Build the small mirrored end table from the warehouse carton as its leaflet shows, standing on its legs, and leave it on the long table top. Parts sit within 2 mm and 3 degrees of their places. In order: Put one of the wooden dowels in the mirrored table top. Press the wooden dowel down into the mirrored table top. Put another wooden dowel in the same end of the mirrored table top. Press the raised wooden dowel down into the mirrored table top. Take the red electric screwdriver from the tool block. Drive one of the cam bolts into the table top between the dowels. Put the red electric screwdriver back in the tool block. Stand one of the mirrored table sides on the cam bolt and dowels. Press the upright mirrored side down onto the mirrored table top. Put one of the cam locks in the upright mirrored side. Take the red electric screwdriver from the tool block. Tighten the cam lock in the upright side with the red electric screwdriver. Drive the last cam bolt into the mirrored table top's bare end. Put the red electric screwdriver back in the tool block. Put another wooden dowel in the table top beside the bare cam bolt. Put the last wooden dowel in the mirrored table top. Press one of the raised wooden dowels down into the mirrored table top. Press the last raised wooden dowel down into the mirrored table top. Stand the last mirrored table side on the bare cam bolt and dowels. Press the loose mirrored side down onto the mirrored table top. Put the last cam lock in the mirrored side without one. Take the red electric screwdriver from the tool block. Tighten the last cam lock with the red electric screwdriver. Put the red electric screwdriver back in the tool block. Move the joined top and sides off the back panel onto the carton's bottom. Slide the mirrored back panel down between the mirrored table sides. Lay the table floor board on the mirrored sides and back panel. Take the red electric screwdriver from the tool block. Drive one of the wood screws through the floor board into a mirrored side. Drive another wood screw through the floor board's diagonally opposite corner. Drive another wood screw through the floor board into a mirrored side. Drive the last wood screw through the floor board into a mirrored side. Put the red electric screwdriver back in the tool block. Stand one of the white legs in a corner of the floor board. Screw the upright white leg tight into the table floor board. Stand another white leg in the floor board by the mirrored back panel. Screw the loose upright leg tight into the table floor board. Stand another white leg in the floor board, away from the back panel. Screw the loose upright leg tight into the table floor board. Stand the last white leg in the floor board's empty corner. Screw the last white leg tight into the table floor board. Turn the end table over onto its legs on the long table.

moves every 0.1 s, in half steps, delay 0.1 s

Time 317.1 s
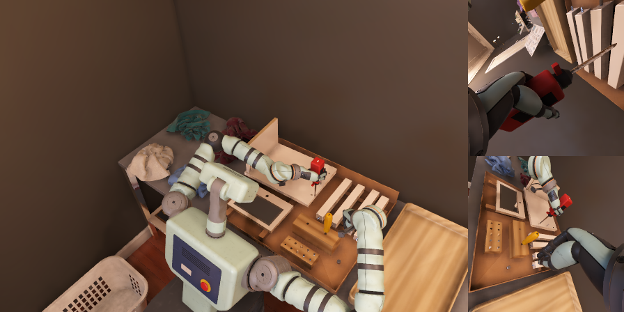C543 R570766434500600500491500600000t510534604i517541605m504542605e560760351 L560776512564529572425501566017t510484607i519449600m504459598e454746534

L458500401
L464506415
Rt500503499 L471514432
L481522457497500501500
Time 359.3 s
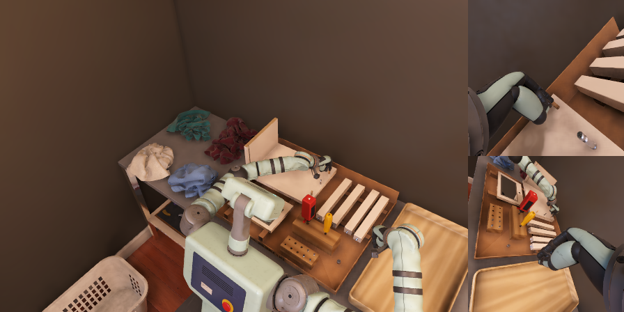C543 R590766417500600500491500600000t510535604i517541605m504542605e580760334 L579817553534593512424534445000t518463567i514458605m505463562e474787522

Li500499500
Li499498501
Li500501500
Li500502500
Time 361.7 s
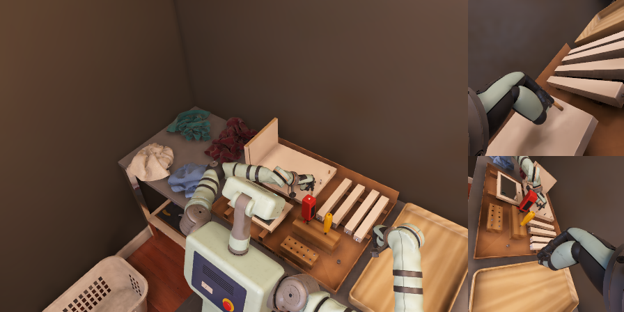C543 R590766417500600500491500600000t510535604i517541605m504542605e580760333 L555815522532594506415532458000t518463567i515459605m505463562e449788531

hold
hold
L498500499
Li499501500
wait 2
L496496498
L497494496
L497496496
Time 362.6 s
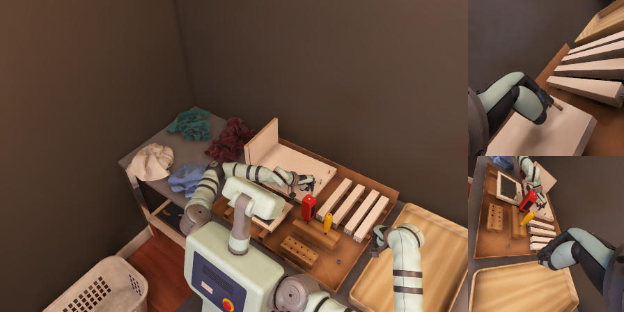C543 R590766417500600500491500600000t510535604i517541605m504542605e580760333 L555815522532595506415531458000t518463567i514460604m505463562e449788531

hold
L496500498i499499500
L496504500
L497508501i499498501
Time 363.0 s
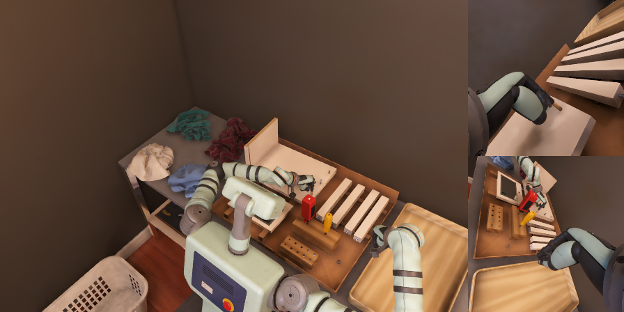C543 R590766417500600500491500600000t510535604i517541605m504542605e580760333 L555815521532595506415531458000t518463567i515461604m505463562e449788531

L498510499i499499500
L497510501i499498501
L497514501
L499516502i500501500
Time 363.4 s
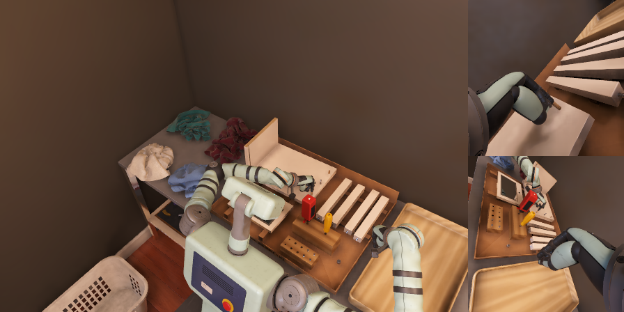C543 R590766417500600500491500600000t510535604i517541605m504542605e580760333 L554815521532594506415532458000t518463567i514459605m505463562e449789531

L499516502i500501500
L497518501
L497518501
L499520502
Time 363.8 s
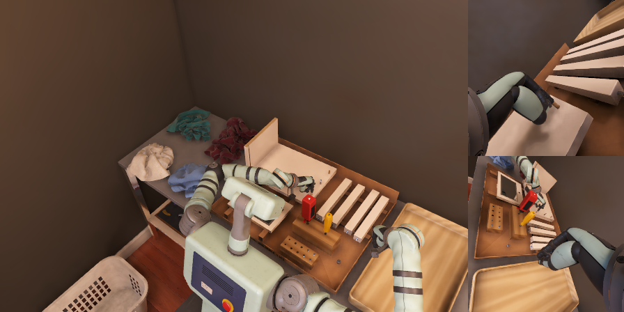C543 R590766417500600500491500600000t510535604i517541605m504542605e580760333 L554817521533594506415532458000t518463567i514459605m505463562e449790531

L499522502
hold
Li500501500
Li500502499
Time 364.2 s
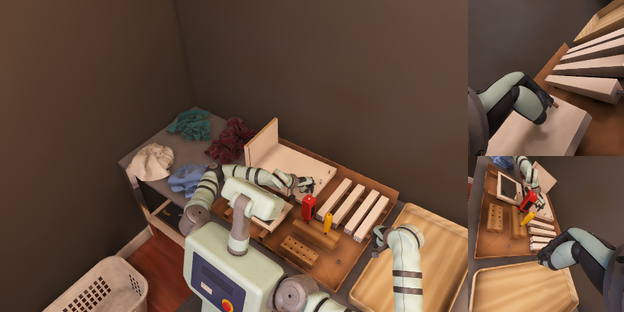C543 R590766417500600500491500600000t510535604i517541605m504542605e580760334 L554817521533594506415532458000t518463567i514459605m505463562e449790531

hold
hold
hold
Li500503499
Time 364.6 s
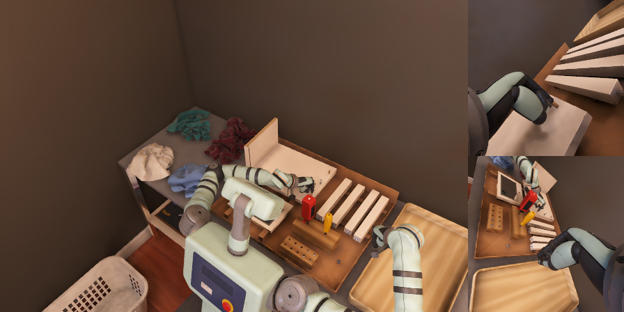C543 R590766417500600500491500600000t510535604i517541605m504542605e580760334 L554817521533594506415532458000t518463567i514458605m505463562e449790531

Re493486496
hold
Re493484496 Li501505499
hold
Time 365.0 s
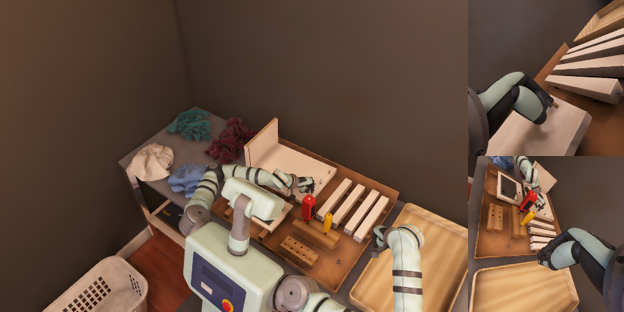C543 R590766417500600500491500600000t510535604i517541605m504542605e579758333 L554817521533594506415532458000t518463567i514458605m505463562e449790531

R495494511499496497500t499501500i500501500m500501500e498484504 L497514501
R490490524499490493500t499491501i500510502m500510501 L498510499i500502499
R481484547499478488500t499482501i501519501m500517501 L499500502e502494501
R472478566498466481500t500481501i500520500m500519500 L497488501i500501500e502484501
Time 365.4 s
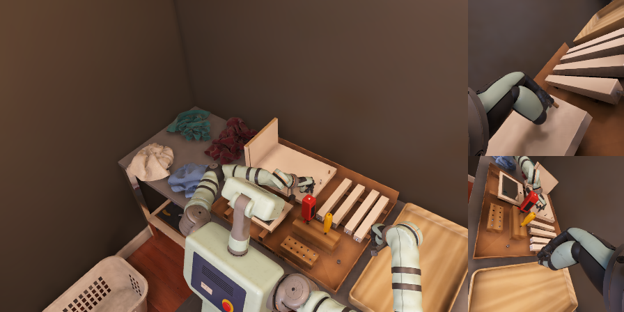C543 R589766419503600500487501599000t509533604i518543605m503545605e579755334 L554817521533594506415532458000t518463567i515460605m505463562e449790531

R459480578499458475500t501487500 L494470499i500501500
R447484579498454472500t502494499m500506499 L489452499500502500500
R440490575499452470500 L473444500501506503500i500499500
R439498573499450470500t502499500 L454442504501512507500i500498501
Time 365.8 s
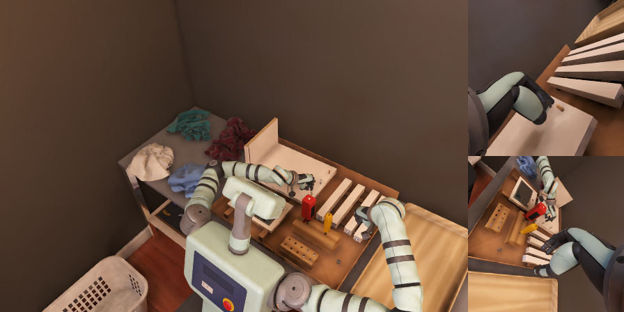C543 R582762436520598501459508591034t510516605i518562605m503563605e586747349 L554812521532595505414531459000t518463567i515462604m505463562e449785532

R435504568498450472500t501500500 L434444507499516511500
R432510565498452472500t501500500e511472581 L417448510500520513500
R430516559498452472500 L407448512501522516500
R430518557498450472500 L403448510501524516500
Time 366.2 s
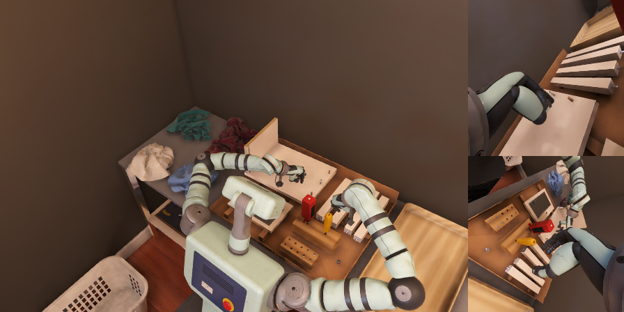C543 R567763453541590512429524566035t511515604i518563605m503563605e590739372 L538799523524597503407524471000t518463567i515460605m505463562e432772533

R429522554500450473500t501500500 L406450509501524516500
R428526551500452473500 L406450509498524517500
R427528549498452472500 L406450509498524517500
R426530546498450472500 L408450510501524516500
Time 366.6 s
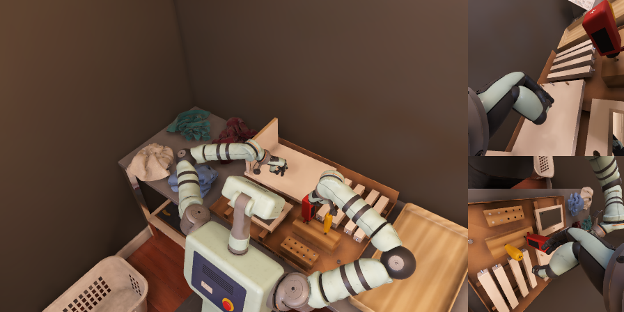C543 R554768464551582526417539540035t512515604i518563605m503563605e590736387 L519790525515599501402515486000t518463567i515460605m505463562e418765530

R424532545498450472500 L408450510501522516500
R423534542498452472500e469500594 L406448509499520515500
R422536540498452472500e462500590 L406448509500518513500
R421538539498450472500e457508590 L404448508499514511500
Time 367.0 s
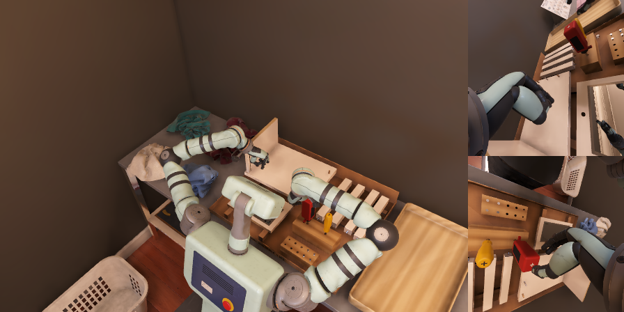C543 R535776477555569547420561503035t512515604i518563605m503563605e581735413 L496778528503600500400503504000t518463567i515460605m505463562e401757522

R420542536498450472500e454516589 L404448508499508506500
R421546532499452475500e447520583 L406450509
R434540525499460479500e454520566 L423458507
R454528513501472485500 L447472503
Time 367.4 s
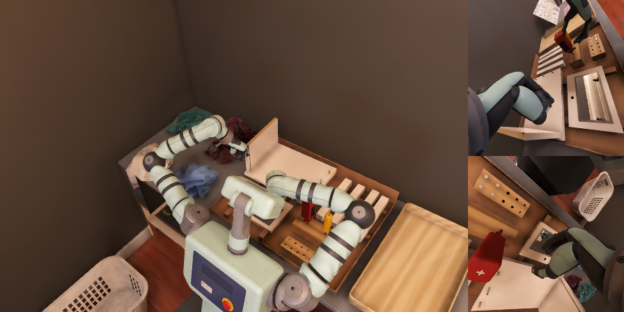C543 R519785485549561563436574478035t512515604i518563605m503563605e572736427 L478768530500600500400500509000t518463567i515460605m505463562e390752513

R468522506501480489500 L465478503
R471518505500484491500 L470480501
R470518507500484491500 L469480500
R461524507499478488500 L466480501
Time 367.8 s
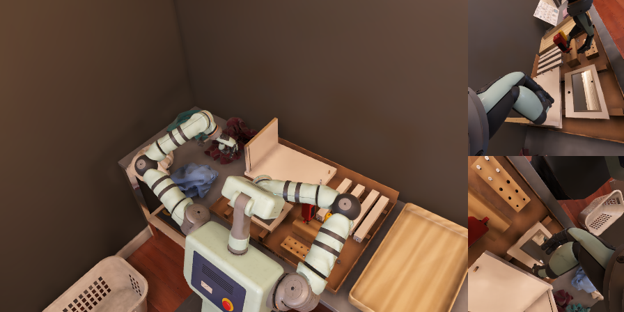C543 R510791488543556571449580467035t512515604i518563605m503563605e565739436 L468764531500600500400500509000t518463567i515460605m505463562e385750508

R445540508499470484500 L468482502
R431552508498466481500 L475484501
R427556508499466479500 L487490498
R431560504500466482500
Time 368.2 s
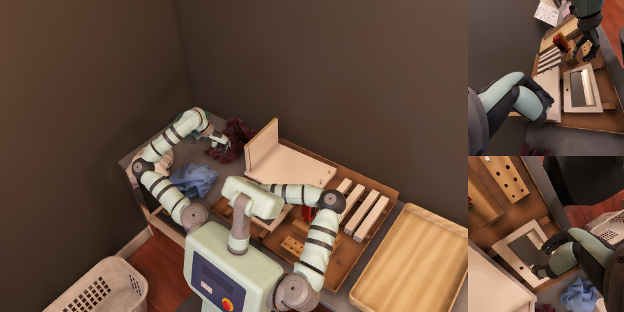C543 R495801491533552579470585456035t512515604i518563605m503563605e550745447 L461760531500600500400500509000t518463567i515460605m505463562e383752506

R445560502500474487500
R464558505500482491500e470560530
R485554508500490496500e489564522
R497546510
